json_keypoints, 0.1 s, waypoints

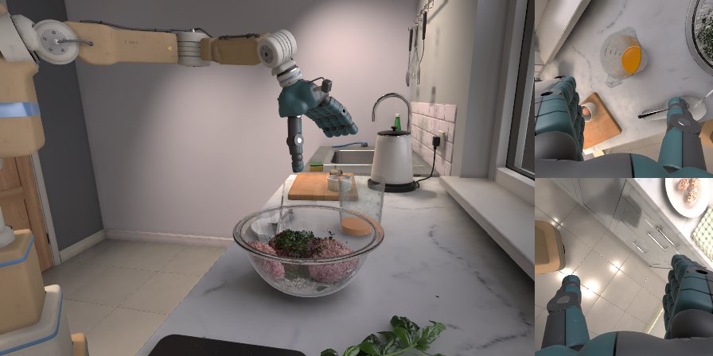R 651 -253 208, 30 31 -90, 95 -13 28, 156, tips 0 -96 181, 43 93 184, 14 93 184, -14 93 184, -43 93 184. L 371 823 234, 9 41 -91, 18 -90 -39, 156, tips 0 97 180, 43 -93 184, 14 -93 184, -14 -93 184, -43 -93 184. Camera 1054 293 351, -86 46 -23, 48 88 -4
{"right": {"points": [614.5, -290.1, 316.1, 566.6, -241.6, 183.7, 734.7, -263.9, 232.2], "thumb": [0.0, -95.8, 180.6], "index": [42.7, 92.8, 183.7], "middle": [14.2, 92.8, 183.7], "ring": [-14.2, 92.8, 183.7], "little": [-42.7, 92.8, 183.7]}, "left": {"points": [360.3, 773.5, 342.9, 387.0, 743.8, 199.4, 354.6, 902.6, 269.0], "thumb": [0.0, 96.9, 180.2], "index": [42.7, -93.5, 183.7], "middle": [14.2, -93.5, 183.7], "ring": [-14.2, -93.5, 183.7], "little": [-42.7, -93.5, 183.7]}}

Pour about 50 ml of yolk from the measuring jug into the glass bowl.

{"right": {"points": [614.6, -290.5, 315.9, 566.9, -241.8, 183.6, 735.0, -264.2, 232.3]}, "left": {"points": [372.7, 748.5, 324.0, 425.1, 746.2, 184.8, 347.8, 882.5, 264.4], "thumb": [0.0, 96.6, 180.3], "index": [42.7, -92.8, 183.1], "middle": [14.2, -92.8, 183.1], "ring": [-14.2, -92.8, 183.1], "little": [-42.7, -92.8, 183.1]}}
